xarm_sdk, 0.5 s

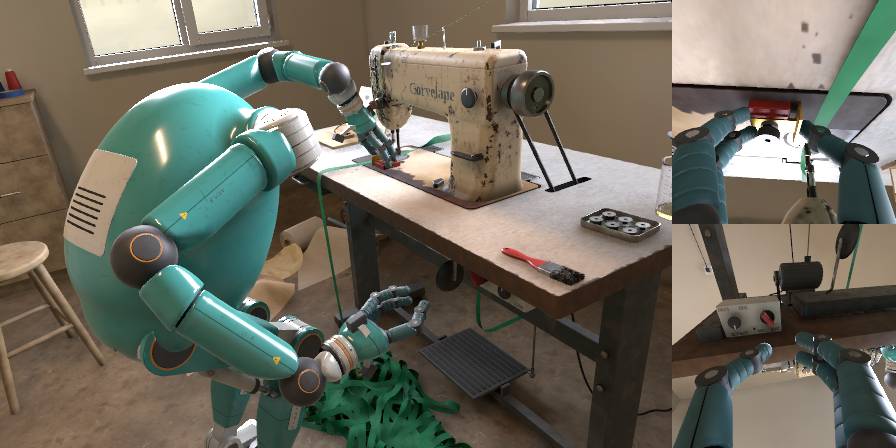R 94 -488 669, 97 -19 14, 19 98 0, 26, tips 0 -22 145, 12 21 147, -12 21 147. L 463 -145 785, 41 -18 -89, 37 93 -2, 46, tips 0 23 143, 12 -43 147, -12 -38 147. Base. Camera -509 -930 1150, 65 65 -40, 67 -73 -11
right.set_servo_cartesian([93.7, -487.8, 668.6, -0.4, 82.0, -11.5])
right.set_gripper_position(174)
right.move_thumb(0.0, -22.2, 145.5)
right.move_index(11.5, 20.6, 146.7)
right.move_middle(-11.5, 20.6, 146.7)
left.set_servo_cartesian([463.4, -145.0, 785.4, -178.6, 26.5, 159.1])
left.set_gripper_position(312)
left.move_thumb(0.0, 23.0, 143.0)
left.move_index(11.5, -43.1, 147.2)
left.move_middle(-11.5, -37.7, 147.1)
base.move(0.0, 0.0, 0.0)

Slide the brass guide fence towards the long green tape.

right.set_servo_cartesian([94.0, -487.1, 669.3, -0.8, 82.0, -12.0])
right.set_gripper_position(176)
right.move_thumb(0.0, -22.3, 146.0)
right.move_index(11.5, 21.0, 146.8)
right.move_middle(-11.5, 21.0, 146.8)
left.set_servo_cartesian([470.1, -130.5, 783.3, -180.0, 26.4, 159.7])
left.set_gripper_position(212)
left.move_thumb(0.0, 11.6, 138.8)
left.move_index(11.5, -15.3, 142.4)
left.move_middle(-11.5, -14.9, 142.2)
base.move(0.1, 0.0, 0.0)
